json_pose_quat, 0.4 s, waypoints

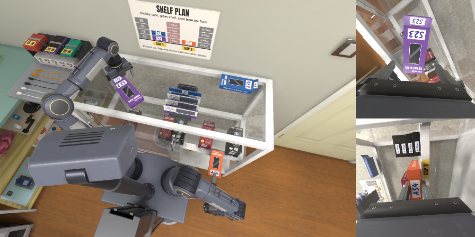R 196 -399 646, 100 0 0, 0 0 -100, 29. L 473 244 1227, 0 -1 -100, 80 -60 0, 110. Base. Camera -34 -187 1949, 43 11 -90, 23 -97 -1
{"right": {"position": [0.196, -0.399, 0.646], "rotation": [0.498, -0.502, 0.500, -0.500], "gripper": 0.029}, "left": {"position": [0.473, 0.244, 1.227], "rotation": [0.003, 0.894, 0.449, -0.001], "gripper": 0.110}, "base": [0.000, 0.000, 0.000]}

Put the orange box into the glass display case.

{"right": {"position": [0.271, -0.398, 0.638], "gripper": 0.024}, "base": [0.000, 0.000, -0.001]}
